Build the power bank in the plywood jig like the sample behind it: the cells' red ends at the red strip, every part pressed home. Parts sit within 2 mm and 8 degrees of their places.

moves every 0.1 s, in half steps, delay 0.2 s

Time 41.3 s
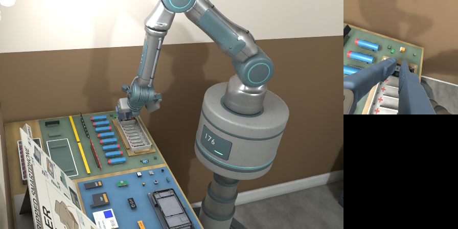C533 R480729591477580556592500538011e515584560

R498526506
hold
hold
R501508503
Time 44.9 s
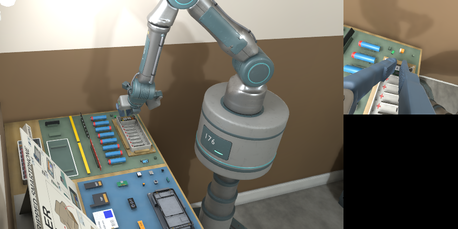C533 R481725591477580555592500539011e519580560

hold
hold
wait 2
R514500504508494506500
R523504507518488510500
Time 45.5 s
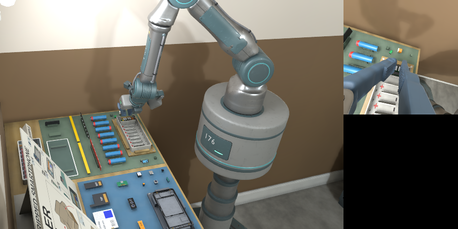C533 R482725592477580555592500539011e519580560

R524510506518488508500
R516512503513492506500
R510508503507496504500
hold
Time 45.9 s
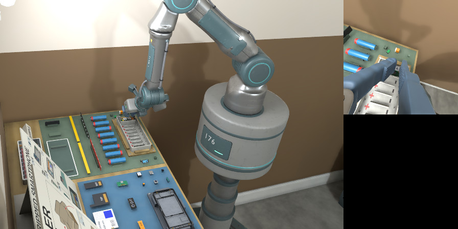C533 R485726593470573561590500544011e516584556

R504500502
hold
R503502499
R503502499
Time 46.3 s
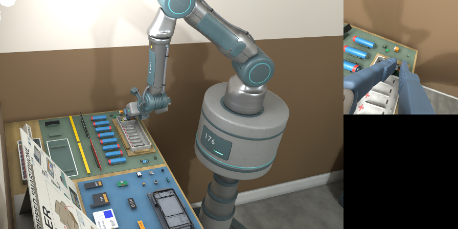C533 R486727593467571563589500546011e515587555

R503502499
hold
R503502499500502500500
R503502499500506500500
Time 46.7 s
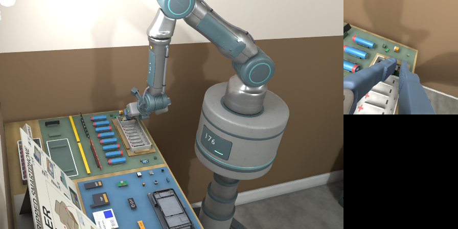C533 R486728593467571563589500546011e514587555

R503502499498508499500
R501502498497508501500
R501502498499508502500
R501502498500506500500
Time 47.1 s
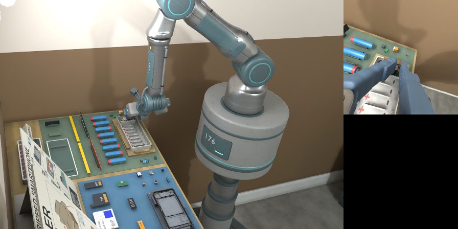C533 R486728593470571564591500542011e514587554

R501502498498504499500
hold
hold
hold
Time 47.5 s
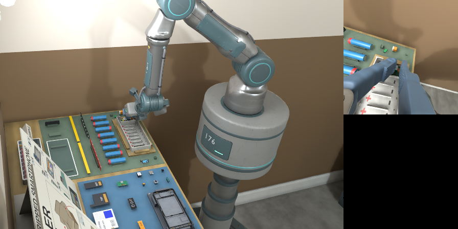C533 R486728593473571565592500538011e514588554

hold
hold
hold
R498502499
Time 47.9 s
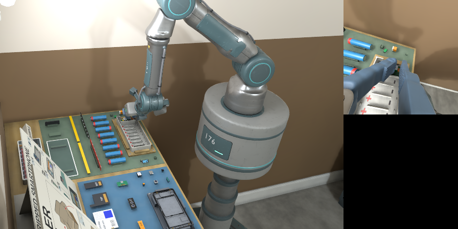C533 R486728593473571565592500538011e514588554

hold
hold
hold
R502500496
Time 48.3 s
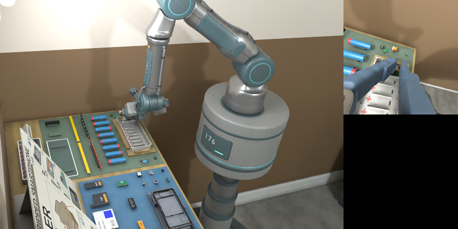C533 R486728593473571565592500538011e514588554

hold
R502502496499500502500
R502502496
R502502496
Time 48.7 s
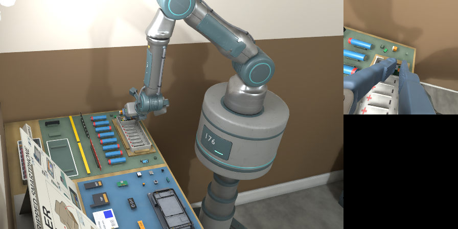C533 R486728593473571565592500538011e514587554

R503502497
hold
R503502499
R503502499
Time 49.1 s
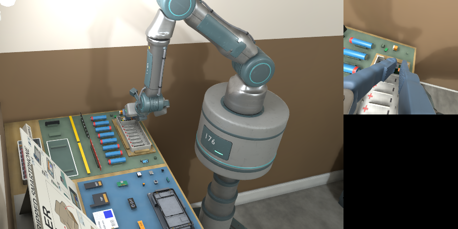C533 R486728592473571565592500538011e515588553

R503502499
R503502499
R503502499
hold
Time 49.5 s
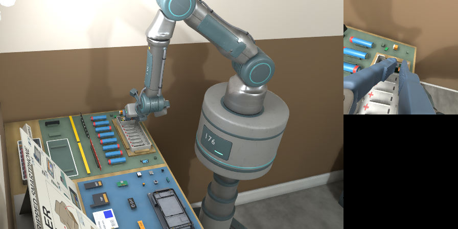C533 R487728591473571565592501538011e515588552

hold
R503498499
hold
R504496500
R503494499
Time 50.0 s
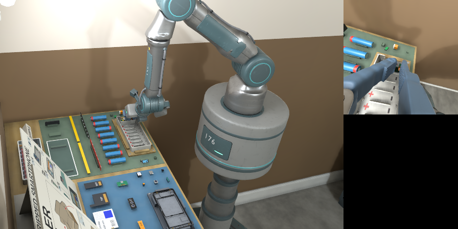C533 R487728591473571565592501538011e515588552

R496486499496500499500
R490482498491500496500
R484482498483500493500
R480486496480500492500
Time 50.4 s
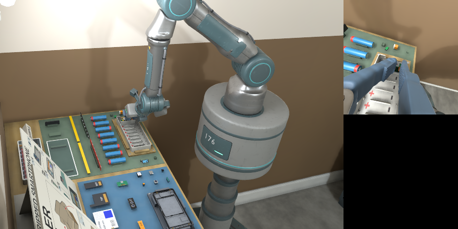C533 R486727590473572564592500538011e516585554

R486490498487500495500
hold
hold
hold
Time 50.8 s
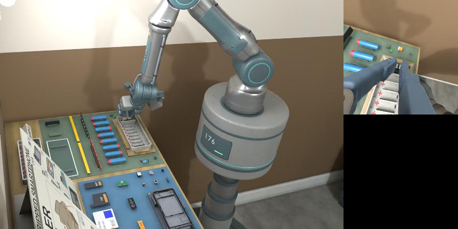C533 R482725590477580556592500538011e519580559

hold
hold
hold
R519510506
R532522511
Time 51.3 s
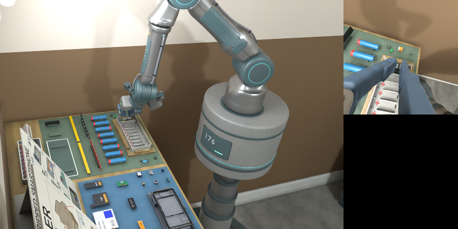C533 R482725590477580556592500538011e519580559

R527516509
R510504502497500501500
R503500499
R502504501500500500500
